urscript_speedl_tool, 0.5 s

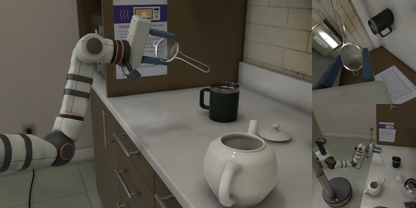R 22 178 926, 90 22 39, -28 95 11, 63. Camera 386, 0 31 95, 100 1 0

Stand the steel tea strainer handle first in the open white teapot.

speedl(in_tool([0.098, -0.074, 0.001, 0.41, 0.30, 0.54]), a=5)
rq_move(113)
